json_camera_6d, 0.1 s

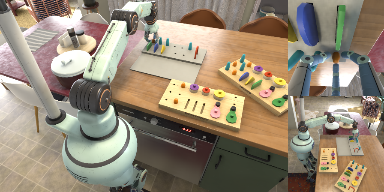R 65 -390 1354, 14 50 86, -65 -61 46, 33, tips 0 -25 147, 21 12 147, -21 12 147. Base. Camera 1690, -6 -68 -73
{"arm": {"position": [0.065, -0.390, 1.354], "rotation": [-0.747, 0.621, -0.236, -0.649, -0.605, 0.461], "gripper": 0.033, "thumb": [0.000, -0.025, 0.147], "index": [0.021, 0.012, 0.147], "middle": [-0.021, 0.012, 0.147]}, "base": [0.000, 0.000, 0.000]}

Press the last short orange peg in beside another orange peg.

{"arm": {"position": [0.066, -0.386, 1.358], "rotation": [-0.743, 0.625, -0.240, -0.655, -0.605, 0.452], "gripper": 0.033, "thumb": [0.000, -0.024, 0.146], "index": [0.020, 0.012, 0.146], "middle": [-0.021, 0.012, 0.147]}, "base": [0.000, 0.000, 0.000]}
